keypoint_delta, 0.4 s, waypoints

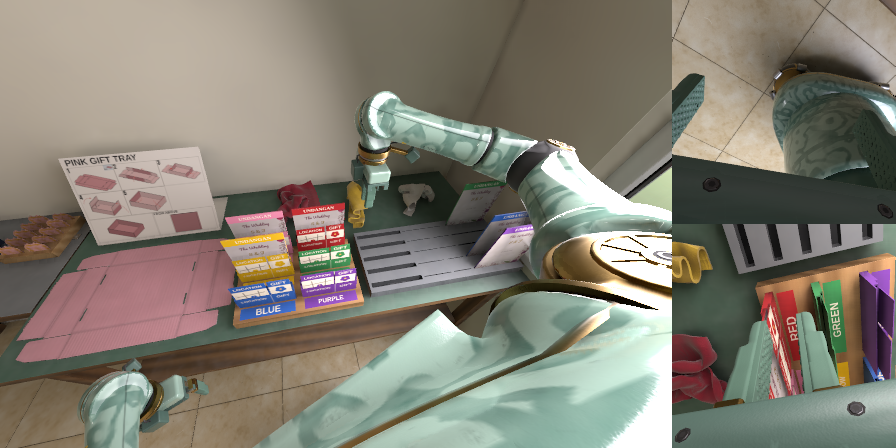R 81 390 438, 0 100 1, 18 1 -98, 20. L -383 699 35, 0 100 0, 85 0 53, 110. Base. Head -32 48. Camera 1435, 0 74 67, 100 0 0

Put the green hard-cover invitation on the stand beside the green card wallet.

R643502548500501497500500497 L500500500 B500500500
